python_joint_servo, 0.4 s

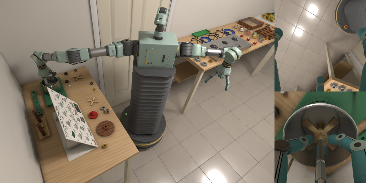R joints 98 64 109 46 43 89 95, 127 -825 113, 0 1 -100, 67 -74 0, 20, tips 0 -23 146, 21 13 146, -6 4 146. L joints 134 97 -102 133 -137 156 -115, 241 440 287, 1 0 -100, 0 -100 0, 142, tips 0 82 147, 71 -41 147, -71 -41 147. Torso joints 431. Base. Camera 1122 -224 1113, -68 7 -73, 3 100 7
right.servo_j([1.707, 1.120, 1.896, 0.795, 0.750, 1.554, 1.660])
right.gripper.move(0.020)
right.move_thumb(0.000, -0.023, 0.146)
right.move_index(0.021, 0.013, 0.146)
right.move_middle(-0.006, 0.004, 0.146)
left.servo_j([2.339, 1.688, -1.779, 2.323, -2.398, 2.718, -2.010])
left.gripper.move(0.142)
left.move_thumb(0.000, 0.082, 0.147)
left.move_index(0.071, -0.041, 0.147)
left.move_middle(-0.071, -0.041, 0.147)
torso.move(0.431)
base.move(0.000, 0.000, 0.000)

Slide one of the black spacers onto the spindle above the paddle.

right.servo_j([1.930, 1.077, 1.587, 0.812, 0.677, 1.750, 1.568])
right.gripper.move(0.028)
right.move_index(0.020, 0.011, 0.146)
right.move_middle(-0.019, 0.011, 0.146)
